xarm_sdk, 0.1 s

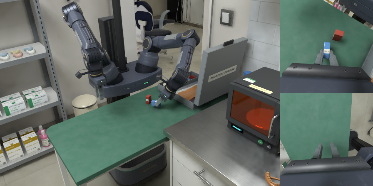R 379 -354 160, 0 0 -100, -100 -1 0, 27. L 456 -44 39, -47 -32 -82, -56 83 0, 19. Base. Camera 1493 -766 804, -76 44 -48, 53 84 -6
right.set_servo_cartesian([378.5, -354.4, 160.0, -179.8, 0.1, -89.7])
right.set_gripper_position(209)
left.set_servo_cartesian([455.8, -43.6, 39.0, -179.9, -34.9, -146.3])
left.set_gripper_position(148)
base.move(0.0, 0.0, 0.0)

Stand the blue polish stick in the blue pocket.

right.set_servo_cartesian([378.5, -354.3, 160.0, -179.8, 0.2, -89.7])
left.set_servo_cartesian([455.0, -44.2, 44.8, -179.9, -34.9, -146.3])
left.set_gripper_position(0)
